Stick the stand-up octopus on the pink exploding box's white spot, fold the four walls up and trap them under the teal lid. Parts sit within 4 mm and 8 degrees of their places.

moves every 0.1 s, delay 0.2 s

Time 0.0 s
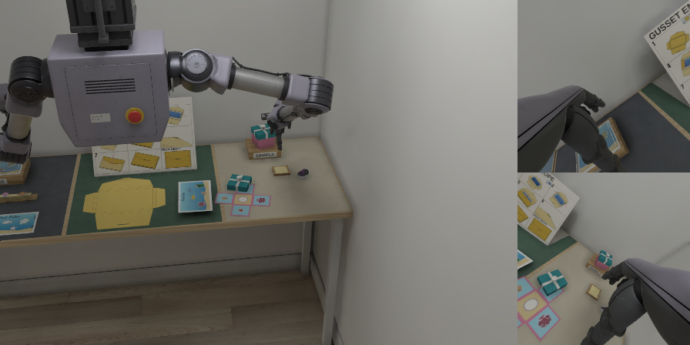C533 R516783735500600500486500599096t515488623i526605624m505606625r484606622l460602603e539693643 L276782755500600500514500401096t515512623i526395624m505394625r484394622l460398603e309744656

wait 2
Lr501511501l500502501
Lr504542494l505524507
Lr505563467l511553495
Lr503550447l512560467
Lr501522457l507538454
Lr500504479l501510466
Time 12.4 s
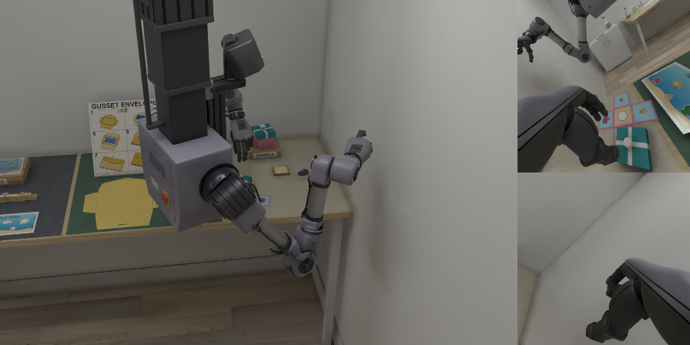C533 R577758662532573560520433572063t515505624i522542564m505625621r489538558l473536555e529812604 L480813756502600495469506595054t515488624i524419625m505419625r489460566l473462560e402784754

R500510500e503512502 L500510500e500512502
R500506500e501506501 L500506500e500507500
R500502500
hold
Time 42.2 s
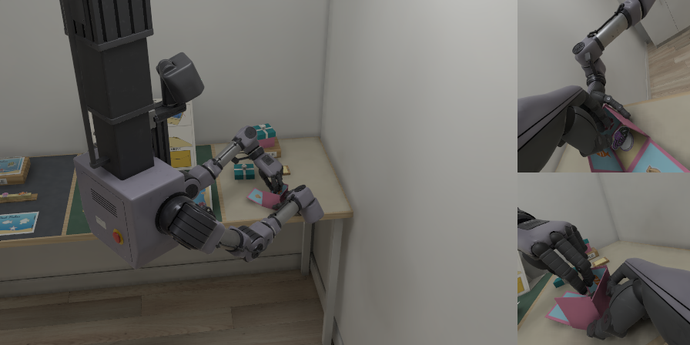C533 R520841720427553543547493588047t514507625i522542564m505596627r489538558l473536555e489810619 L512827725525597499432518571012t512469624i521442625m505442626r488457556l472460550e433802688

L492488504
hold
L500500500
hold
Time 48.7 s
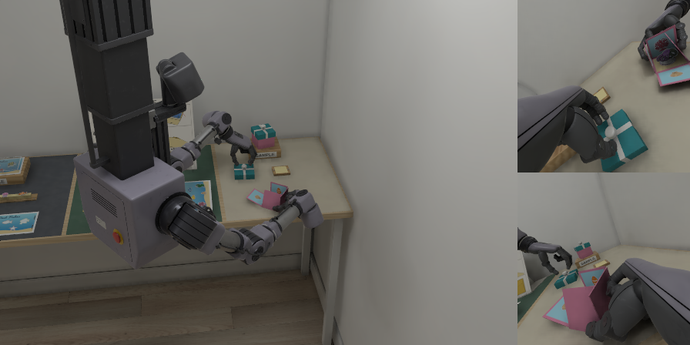C533 R520842720427550547547486587044t516506624i522542564m505589625r489538558l473537554e489812618 L484835776506600500400506492035t515479624i523428625m505430625r489460566l473463559e417796708

Lt500496500i500503500m500505500
L500500500t500496500i500503500m500505500
Lt500496500i500503500m500505500
Lt500496500i500503500m500505500
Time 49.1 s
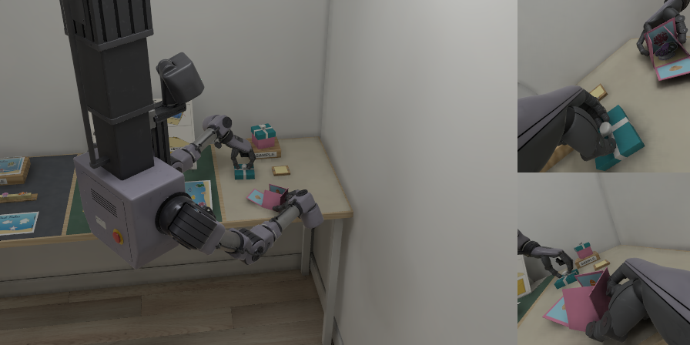C533 R520842720427550547547486587043t516506624i522542564m505587625r489538558l473537554e489812618 L484838776506600500400506492025t515474624i522432625m505436625r489460566l473463559e417797707

Lt500496500i500503500m500505500
Lt500498500i500503500m500501500
Lt500501500i500503501
Li500503501
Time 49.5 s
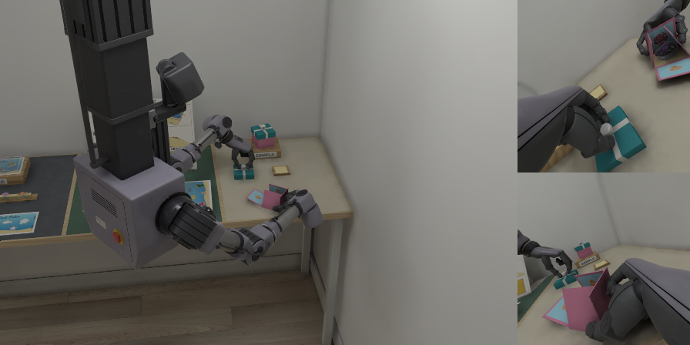C533 R520842720427550547547486587043t516506624i522542564m505587625r489538558l473537554e489812618 L484838776506600500400506492018t515471625i522436625m505441626r489460566l473463559e417797707

Li500505500
Li499507500
Lt500492499i500504499m500503499r500500499
L500497499t501483495i500505497m500507497r500500497l500499498
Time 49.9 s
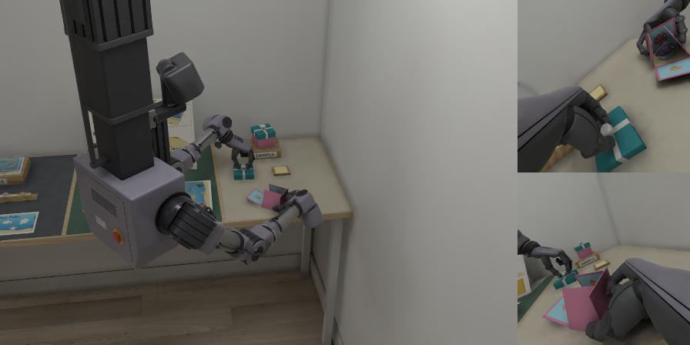C533 R520842720427550547547486587043t516506624i522542564m505587625r489538558l473537554e489812618 L484838776506600500400506492018t515473625i522439626m505440625r489460566l473463559e417797707

L500485498t502476493i499508496m500509496l500500497
L500475494499502497500t502480493r500500497
L499477485498507492500t502487496i499508497m500506497r500500497l500500498
L498486475497511488500t502486496i499509497m500507497l500500498
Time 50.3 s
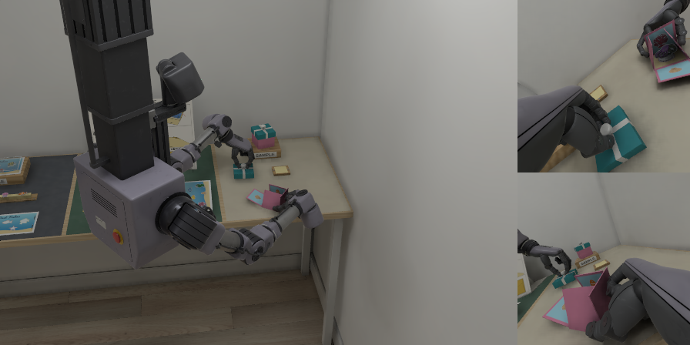C533 R520842720427550547547486587043t516506624i522542564m505587625r489538558l473537554e489812618 L485833775506600500400506493014t515469624i522439625m505442625r489460563l473463557e416797708

L498492470497512487500t502484495i499510497m500508497r500500497l500500498
L499495470497512486500t502481494i499511496m500508496l500500498
L499497471497512486500r500499497l500499498
L499497471496512486500m500508496l500499498
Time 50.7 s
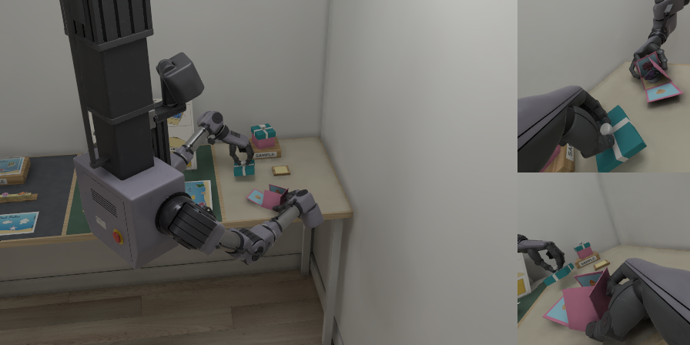C533 R520842720427550547547486587043t516506624i522542564m505587625r489538558l473537554e489811618 L485827765523597495403523507014t515470624i522439625m505442625r489460560l473463555e407806705

L499497471496512486500r500499498l500499498
L499497471496512485500
L499497471496512485500
L500497472497512486500t502480494i499510497r500499499l500499499
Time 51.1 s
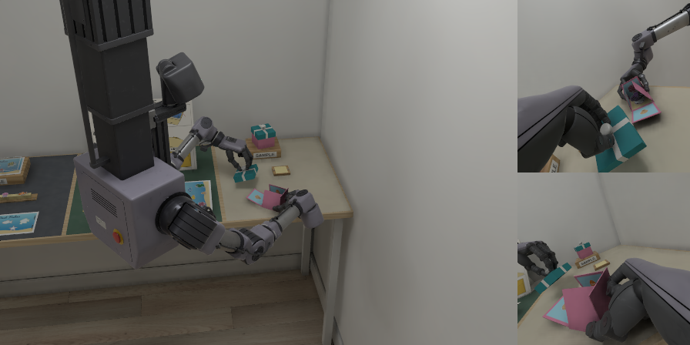C533 R520842720427550547547486587043t516506624i522542564m505587625r489538558l473537554e489811618 L485825752540590486412543522014t515470624i522440625m505442624r488459557l473462552e399812703

L500497473497511486500
L500498477497510488500
L499499488
L500500497t502485495i499509497m500506497r500499499l500499500
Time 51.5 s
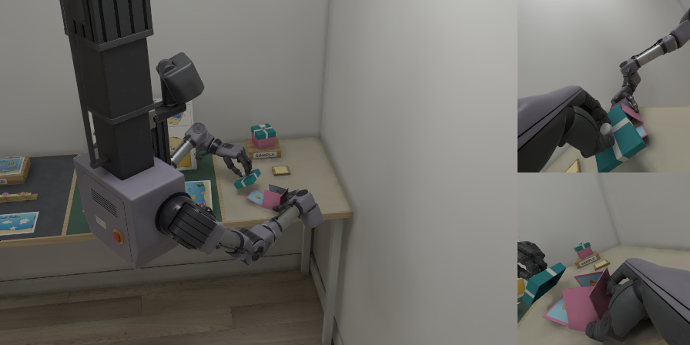C533 R520842720427550547547486587043t516506624i522542564m505587625r489538558l473537554e489811618 L486824739555580474428561534014t515470624i522439626m505442625r488458556l472461551e393816701

Lt502487496i499508497m500505498
L500500500499500500500
hold
hold
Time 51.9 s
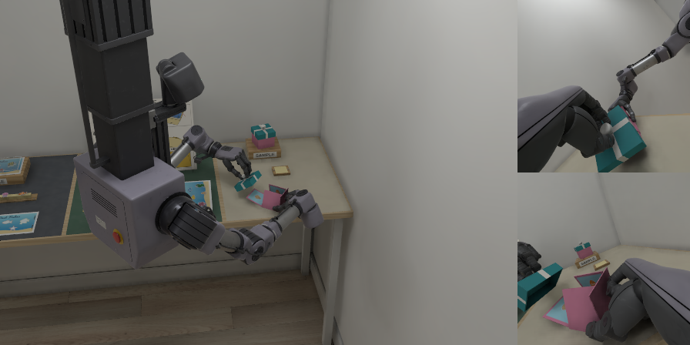C533 R520842720427550547547486587043t516506624i522542564m505587625r489538558l473537554e489812618 L486823737556578472431563535014t515470624i522439625m505442625r488457555l472460551e393816701

L503508499498501495500
L505515498497501489500
L507518497496500487500
L508517497496500489500
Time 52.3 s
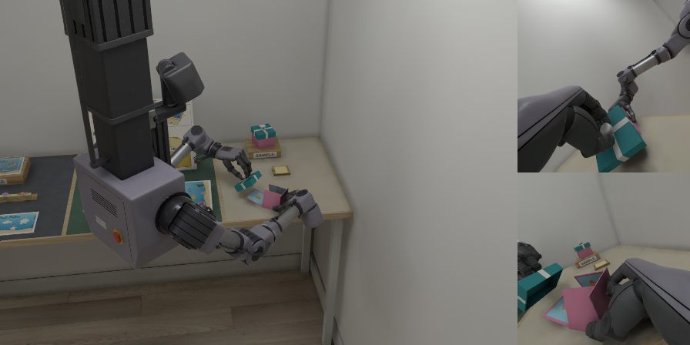C533 R520842720427550547547486587043t516506624i522542564m505586625r489538558l473537554e489812618 L486824737558575470433566535014t516470624i522439625m505442625r488457555l472460551e393816701

L510511496497500493500
L512504494
L512495494501500501500
L510488495502500503500
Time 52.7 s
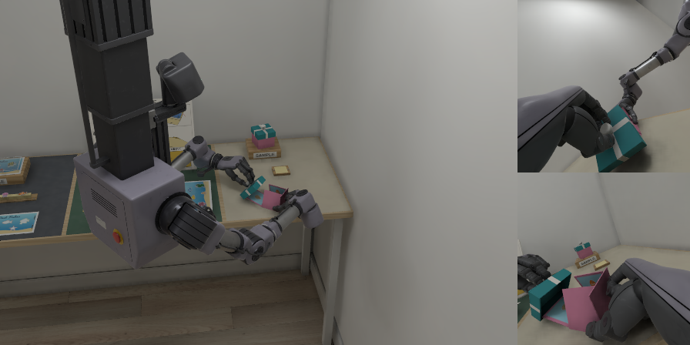C533 R520842720427550547547486587043t516506624i522542564m505586625r489538558l473537554e489812618 L491831735570563466445577531014t516470624i522439625m505442625r488457555l472460551e396817699

L511486494503501506500
L513486493504501509500
L515486492506500511500
L516487491507499512500
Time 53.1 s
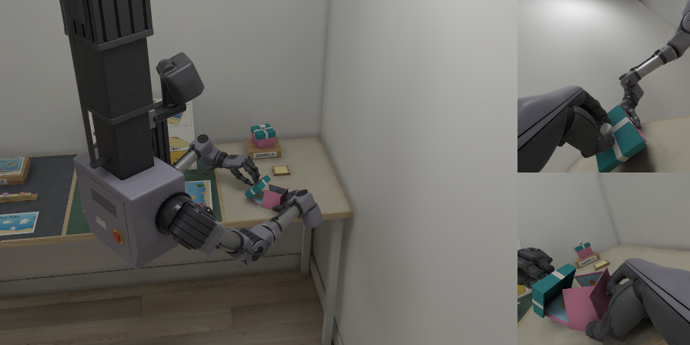C533 R520842720427550547547486587043t516506624i522542564m505586625r489538558l473537554e489812618 L495827733566567467441574533014t515470624i522439625m505442625r488457555l472460551e399816698

L517490491507500513500
L518492491507500514500t501484495i499509497m500507497
L519493491507500514500t501485496i499508498m500506498
L517495491507500513500t501483495i499509497m500507497
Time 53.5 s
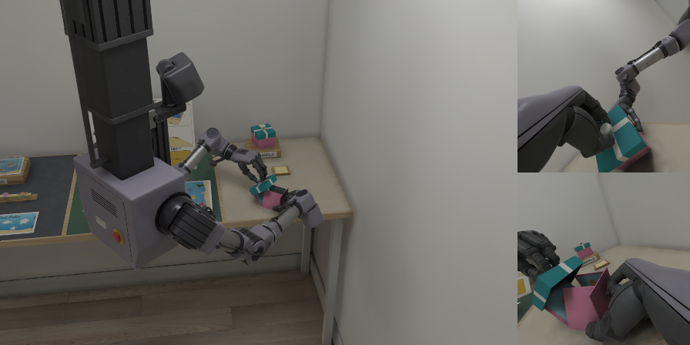C533 R520842720427550547547486587043t516506624i522542564m505586625r489538558l473537554e489811618 L502822730551582475428556540014t515470624i522439625m505442625r488457555l472460551e413814694

L516497491506500512500t501482494i499510496m500508496
L515498492506500512500t502481494i499511496m500509496
L514499493506500510500
L512500493505500509500
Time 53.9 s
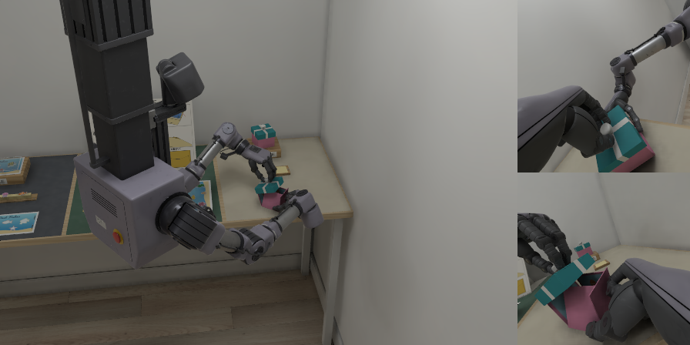C533 R520842720427550547547486587043t516506624i522542564m505586625r489538558l473537554e489812618 L509821726534593483419538545014t515470624i522439625m505442625r488457555l472460551e426808689

Ri500499499m500505501l500499500 L511501493503500507500t501484495i499509497m500507497
Rm500507501l500498500 L509501495503500505500t502482494i499510497
Rm500508500 L508501496504500507500t501487496i499508498m500505498
Rt499501500m500502500l500498499 L507502496505500510500
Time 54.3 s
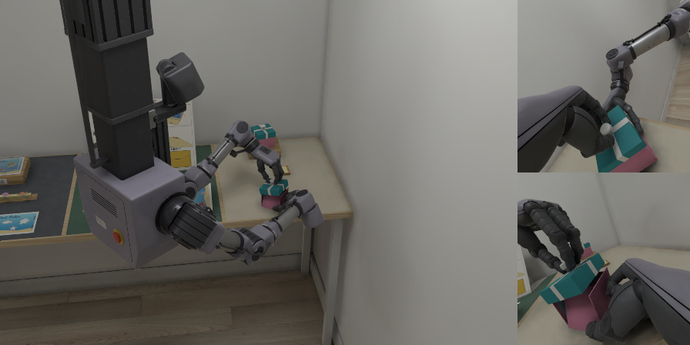C533 R520842720427550547547486587044t516506624i522542564m505589625r489538558l473537555e489811618 L514821724522597489415525547014t515470624i522439625m505442625r488457555l472460551e433804686

Rt498501500m500498500l500499499 L506503497506500511500t501486496m500506497
Rm500496500l500501499 L504504497505500510500t502483495i499509497m500507497
Rt497501500i500501501m500494500l500502500 L502502498503500506500t502481494i499510496m500508496
Rm500492499l499503501 Lt502483495i499509497m500507497
